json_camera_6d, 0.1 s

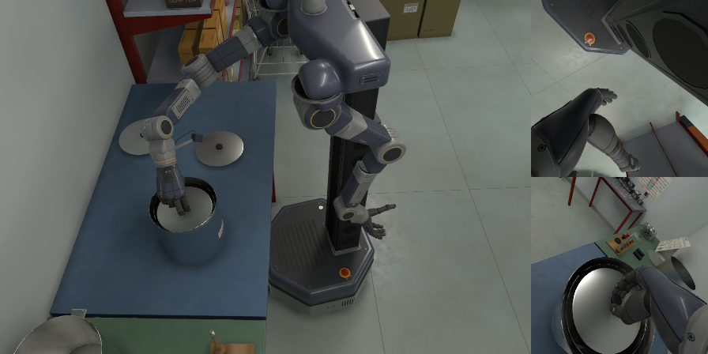R -239 83 1309, 8 66 74, 24 71 -66, 16, tips 15 31 124, 24 60 126, 6 62 126, -10 43 56, -22 42 51. L 454 151 1664, 97 -9 23, 12 -66 -74, 96, tips 15 21 118, 21 -115 119, 4 -115 120, -13 -116 117, -28 -113 96. Base. Camera 2051, -7 -64 -77
{"right": {"position": [-0.239, 0.083, 1.309], "rotation": [0.967, -0.232, 0.101, 0.240, 0.712, -0.660], "gripper": 0.016, "thumb": [0.015, 0.031, 0.124], "index": [0.024, 0.060, 0.126], "middle": [0.006, 0.062, 0.126], "ring": [-0.010, 0.043, 0.056], "little": [-0.022, 0.042, 0.051]}, "left": {"position": [0.454, 0.151, 1.664], "rotation": [-0.217, -0.743, 0.633, 0.118, -0.664, -0.738], "gripper": 0.096, "thumb": [0.015, 0.021, 0.118], "index": [0.021, -0.115, 0.119], "middle": [0.004, -0.115, 0.120], "ring": [-0.013, -0.116, 0.117], "little": [-0.028, -0.113, 0.096]}, "base": [0.000, 0.000, 0.000]}

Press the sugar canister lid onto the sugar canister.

{"right": {"position": [-0.238, 0.087, 1.314], "rotation": [0.968, -0.228, 0.107, 0.241, 0.714, -0.657], "gripper": 0.001, "thumb": [0.017, 0.054, 0.115], "index": [0.021, 0.047, 0.121], "middle": [0.006, 0.049, 0.120], "ring": [-0.010, 0.042, 0.056], "little": [-0.021, 0.042, 0.051]}, "left": {"position": [0.454, 0.151, 1.664], "rotation": [-0.217, -0.742, 0.634, 0.120, -0.665, -0.737], "gripper": 0.096, "thumb": [0.015, 0.021, 0.118], "index": [0.021, -0.115, 0.119], "middle": [0.004, -0.116, 0.121], "ring": [-0.013, -0.115, 0.116], "little": [-0.028, -0.113, 0.096]}, "base": [0.000, 0.000, 0.000]}
